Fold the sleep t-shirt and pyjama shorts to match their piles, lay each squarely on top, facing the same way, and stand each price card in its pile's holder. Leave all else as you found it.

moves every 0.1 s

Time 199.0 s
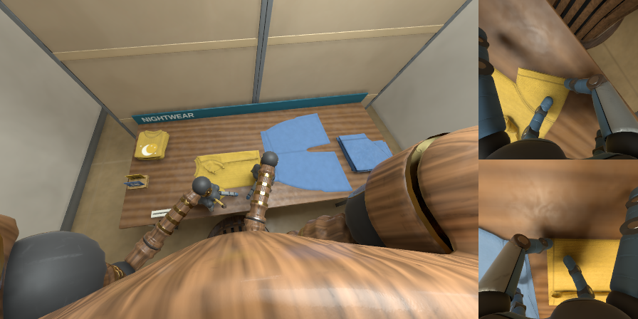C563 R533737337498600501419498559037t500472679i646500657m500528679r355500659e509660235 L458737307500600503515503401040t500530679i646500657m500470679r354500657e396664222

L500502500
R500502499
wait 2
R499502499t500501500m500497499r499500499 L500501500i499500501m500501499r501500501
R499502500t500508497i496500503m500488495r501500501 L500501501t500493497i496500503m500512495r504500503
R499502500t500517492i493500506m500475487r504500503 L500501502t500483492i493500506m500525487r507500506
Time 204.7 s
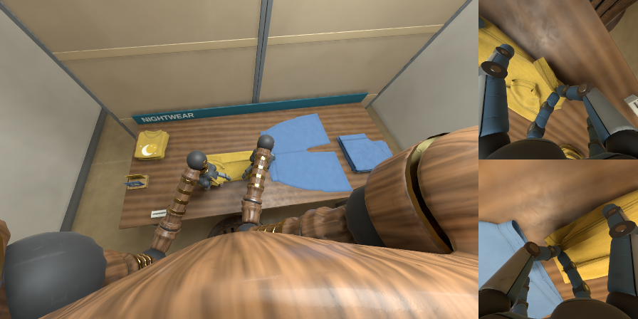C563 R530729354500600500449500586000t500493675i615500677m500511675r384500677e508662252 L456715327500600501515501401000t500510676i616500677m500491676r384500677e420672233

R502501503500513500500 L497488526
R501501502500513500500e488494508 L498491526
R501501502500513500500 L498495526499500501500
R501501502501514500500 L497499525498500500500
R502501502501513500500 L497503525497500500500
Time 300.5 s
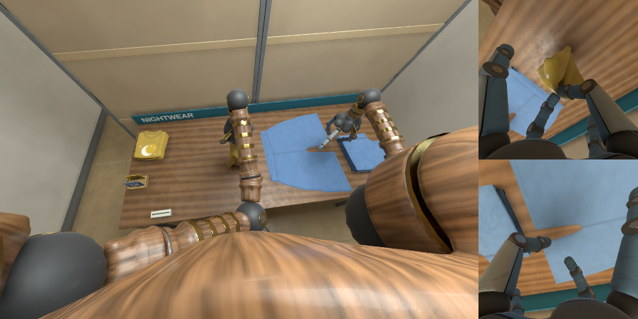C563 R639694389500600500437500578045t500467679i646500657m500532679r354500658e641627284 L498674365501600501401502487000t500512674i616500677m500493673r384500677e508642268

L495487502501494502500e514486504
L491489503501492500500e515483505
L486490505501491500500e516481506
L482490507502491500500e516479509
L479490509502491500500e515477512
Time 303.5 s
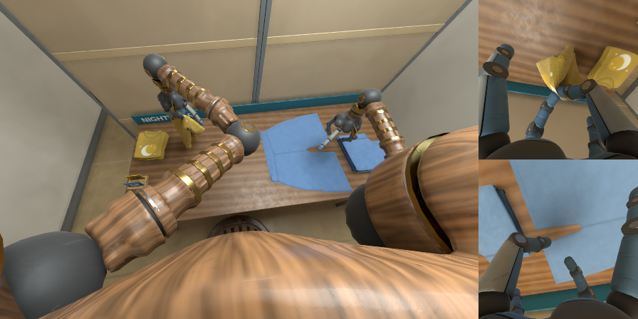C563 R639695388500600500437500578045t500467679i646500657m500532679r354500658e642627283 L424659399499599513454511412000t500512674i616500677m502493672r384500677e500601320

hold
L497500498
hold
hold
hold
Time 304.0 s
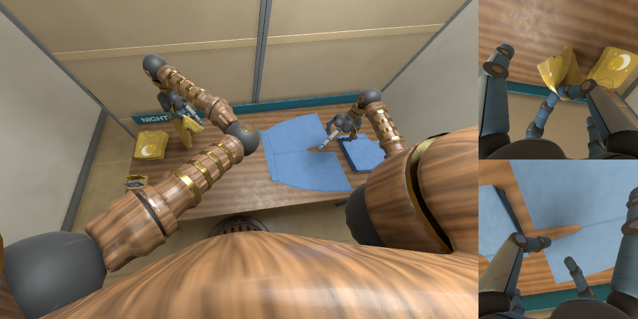C563 R639694388500600500437500578045t500467679i646500657m500532679r354500658e642627283 L423660399499599513454511412000t500512674i616500677m502493672r384500677e500601320

L486498504501495499500
L472498509502491499500
L467499510501490499500
L468499509501491499500e478493518
L469499509502492499500e479492516
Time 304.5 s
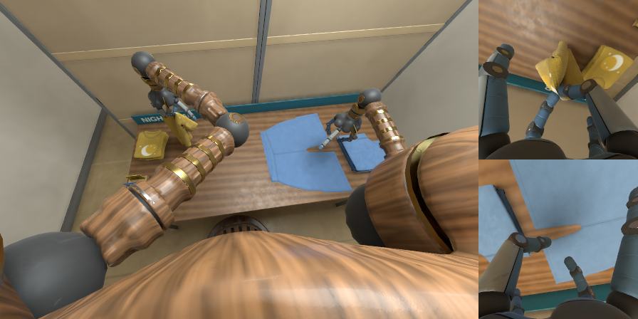C563 R639694388500600500437500578045t500467679i646500657m500532679r354500658e642627283 L410659404498599514467513406000t500512674i616500677m502493672r384500677e491599327

L471498508502493499500e478494515
L472498507501494499500e477495514
L472499506501495500500e477496513
L473499507501495500500
L473499506501495499500
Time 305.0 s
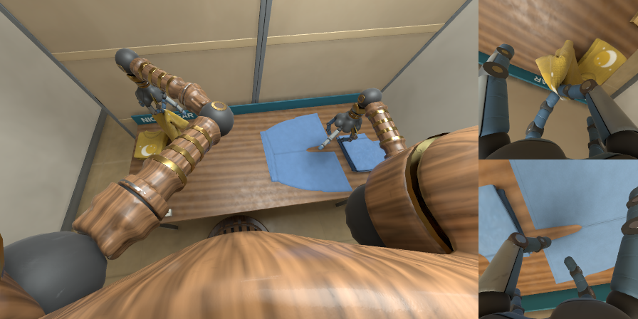C563 R639694388500600500437500578045t500467679i646500657m500532679r354500658e642627283 L395659409498599515478515403000t500512674i616500677m502493672r384500677e479596335

L473499506501495499500
L475499505501496500500
L476499505501496500500
L476499504501496499500e478494509
L477499504501496499500e479494508
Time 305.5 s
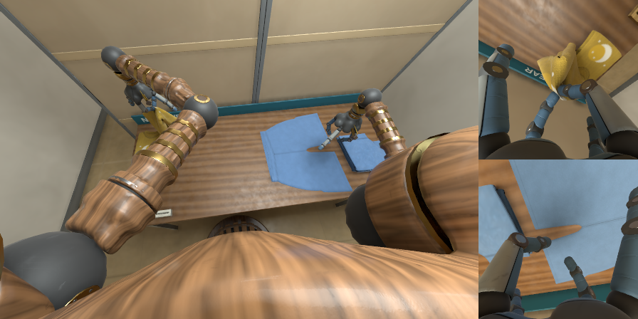C563 R639694388500600500437500578045t500467679i646500657m500532679r354500658e642627283 L382659413498599516487516402000t500512674i616500677m502493672r384500677e467594340

L479499504501496500500e480496507
L479499503501496500500e481496506
L480499503501497500500
L481499503500497500500
L482499503500497499500
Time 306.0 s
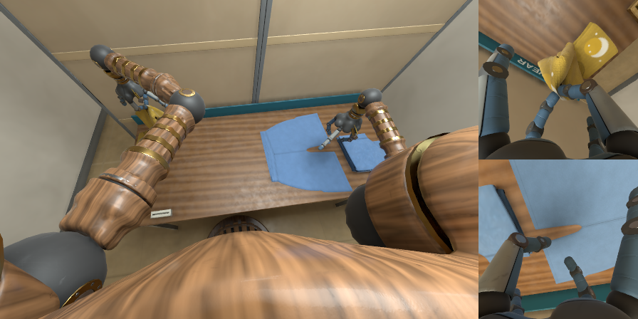C563 R640694388500600500437500578045t500467679i646500657m500532679r354500658e642627283 L371659415498599516494516401000t500512674i616500677m502493672r384500677e457592343

L483499502501497499500
L484499502501497500500
L484499502501497500500
L485499501
L486499501501498500500
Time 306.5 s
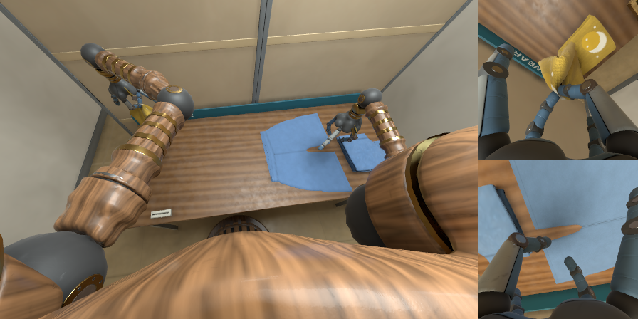C563 R640694388500600500437500578045t500467679i646500657m500532679r354500658e642627283 L362659417498599517499517401000t500512674i616500677m502493672r384500677e448591345

L487499501501497500500
L487499501e485495503
L487500500500498499500e484493503
L488499501500498499500
L489499500501498500500
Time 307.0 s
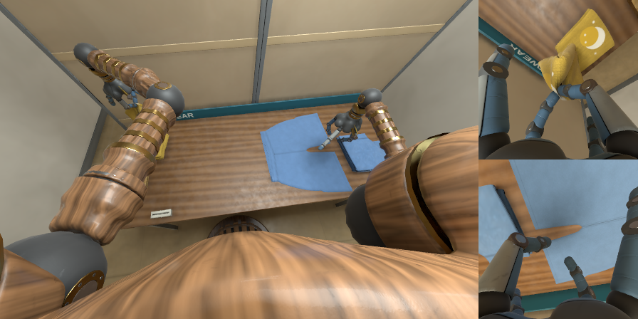C563 R640694388500600500437500578045t500467679i646500657m500532679r354500658e642627283 L355659419498599517503517401000t500512674i616500677m503493672r384500677e441588346

L490499500501498500500
L490499500
L490498501500499500500
L490499500500498500500
L490500499
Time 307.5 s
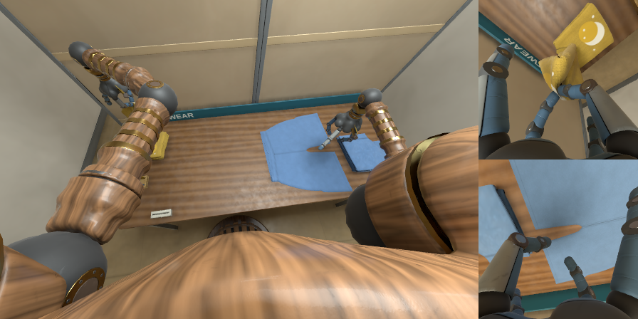C563 R640694388500600500437500578045t500467679i646500657m500532679r354500658e642627283 L350659420497599517507517402000t500512674i616500677m503493672r384500677e436588346

L491500500501499500500
hold
hold
L499499498
hold
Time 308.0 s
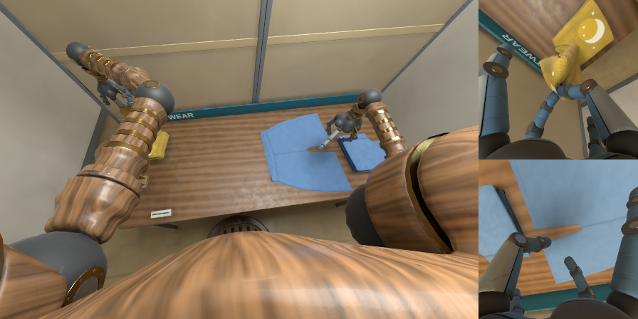C563 R640694388500600500437500578045t500467679i646500657m500532679r354500658e642627283 L348659420497598517507518402000t500512674i616500677m503493672r384500677e434588346

hold
hold
hold
hold
hold
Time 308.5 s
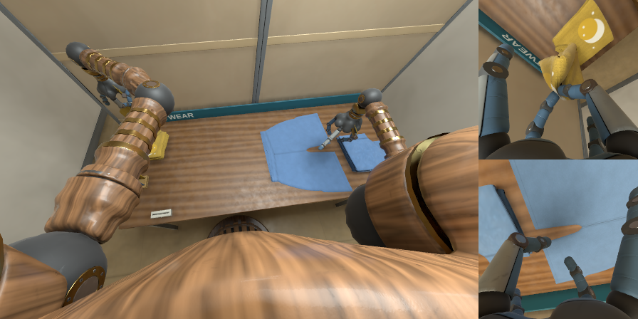C563 R640694388500600500437500578045t500467679i646500657m500532679r354500658e642627283 L348659420497598517507518402000t500512674i616500677m503493672r384500677e434588346

hold
hold
hold
hold
hold
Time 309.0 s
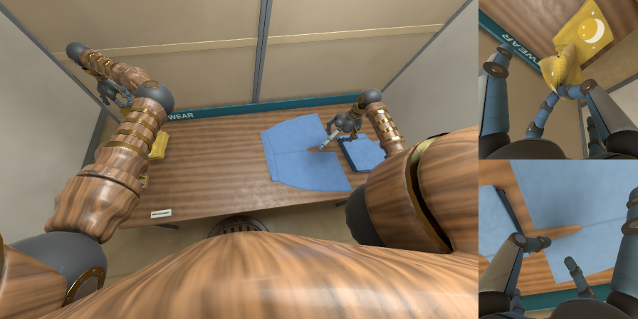C563 R640694388500600500437500578045t500467679i646500657m500532679r354500658e642627283 L348659420497598517507518402000t500512674i616500677m503493672r384500677e434588346

hold
hold
hold
hold
hold
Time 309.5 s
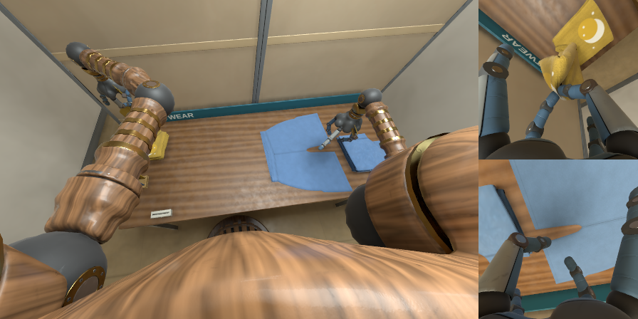C563 R640694388500600500437500578045t500467679i646500657m500532679r354500658e642627283 L348659420497598517507518402000t500512674i616500677m503493672r384500677e434588346

hold
hold
hold
hold
hold
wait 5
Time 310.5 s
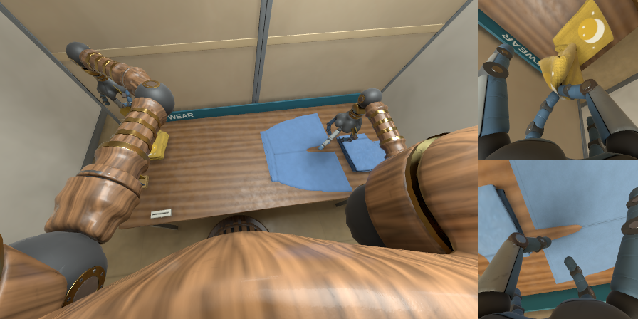C563 R640694388500600500437500578045t500467679i646500657m500532679r354500658e642627283 L348659420497598517507518402000t500512674i616500677m503493672r384500677e434588346

Le494506499
Le492517496
Le490524493
Le489524492
Le488522492
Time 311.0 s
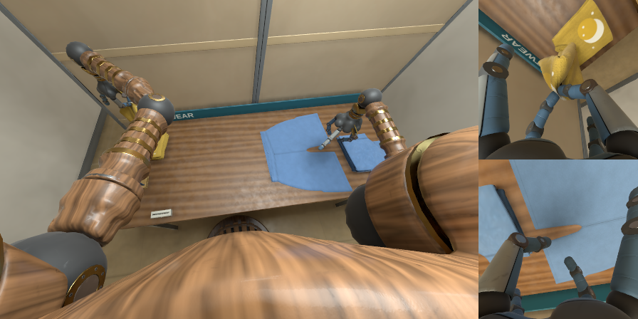C563 R640694388500600500437500578045t500467679i646500657m500532679r354500658e642627283 L348659420497598517507517402000t500512674i616500677m503493672r384500677e432597343

Le487521492
Le486519492
Le484517492
L499499499e483516492
Le480520489
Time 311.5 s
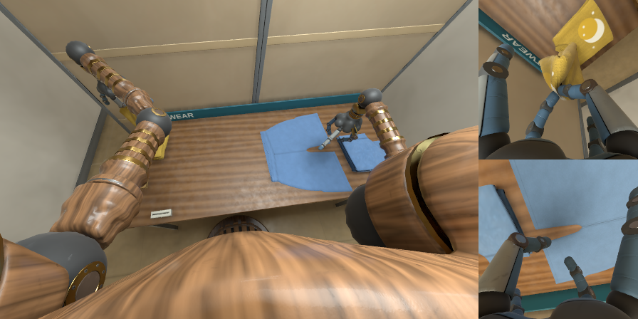C563 R640694388500600500437500578045t500467679i646500657m500532679r354500658e642627283 L348659420497599517507517402000t500512674i616500677m503493672r384500677e426607339

L499501497500500499500e481517489
Le482513491
Le482512491
Le482511491
Le482509491
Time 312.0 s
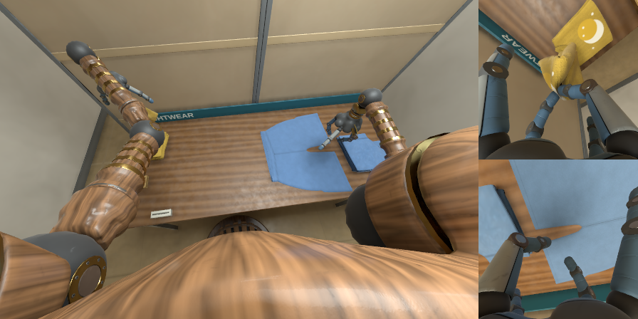C563 R640694388500600500437500578045t500467679i646500657m500532679r354500658e642627283 L348659420497599517508517402000t500512674i616500677m503493672r384500677e417616333

Le482508491
Le481507491
Le481505491
Le482504491
Le482503492
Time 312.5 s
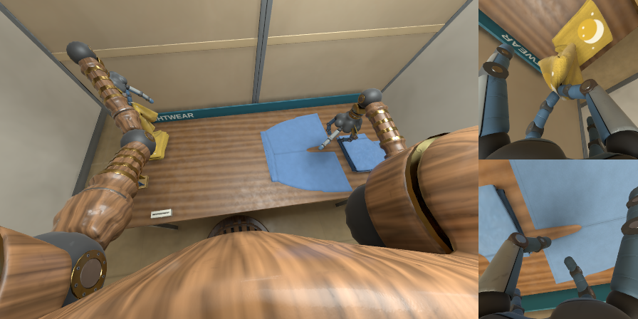C563 R640694388500600500437500578045t500467679i646500657m500532679r354500658e642627283 L348659420497599517508517402000t500512674i616500677m503493672r384500677e408621327

Le486502494
hold
hold
L500499499
hold
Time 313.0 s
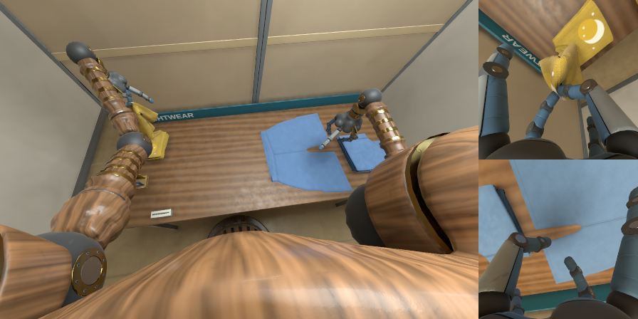C563 R640694388500600500437500578045t500467679i646500657m500532679r354500658e642627283 L349659420498599517508517402000t500512674i616500677m503493672r384500677e405622325

hold
hold
hold
hold
hold
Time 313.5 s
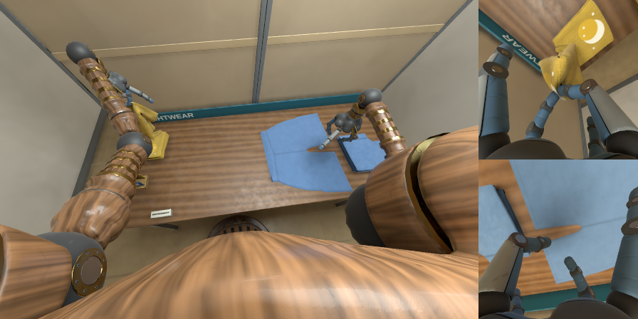C563 R640694388500600500437500578045t500467679i646500657m500532679r354500658e642627283 L349659420498598517508517402000t500512674i616500677m503493672r384500677e405622325

hold
hold
hold
hold
hold
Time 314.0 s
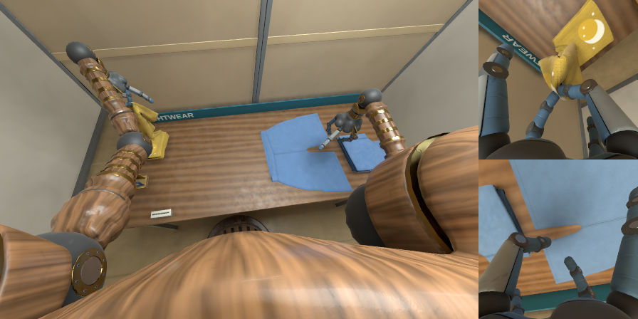C563 R640694388500600500437500578045t500467679i646500657m500532679r354500658e642627283 L349659420498598517508517402000t500512674i616500677m503493672r384500677e405622325

hold
hold
hold
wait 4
L498499501501500500500
L498499504
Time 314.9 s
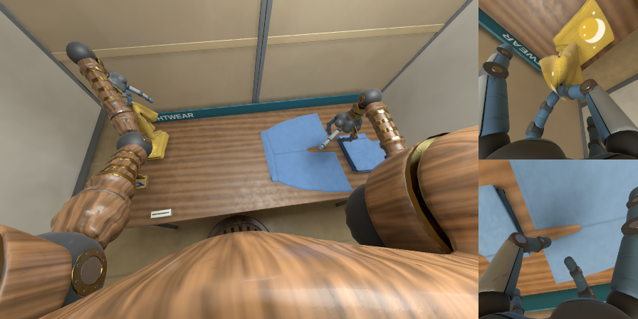C563 R640694388500600500437500578045t500467679i646500657m500532679r354500658e642627283 L348659421498598518508518402000t500512674i616500677m503493672r384500677e405622326

L498499505501500500500
L499500505502500500500
L499500505503500500500
L499499506
L498499506502500501500
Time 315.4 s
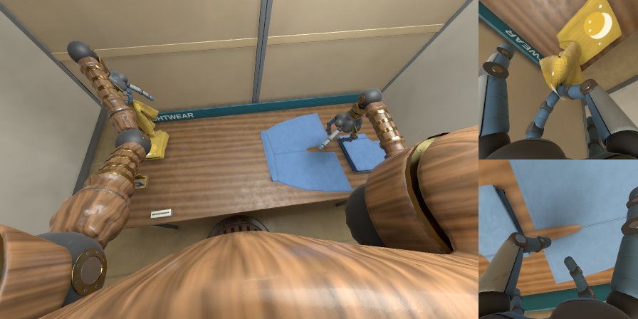C563 R640694388500600500437500578045t500467679i646500657m500532679r354500658e642627283 L348659425497598521507521402000t500512674i616500677m503493672r384500677e405620327

L498499506503500501500
L498500506503500500500
L498499507504499500500
L498499505504499501500
L499500504504500501500
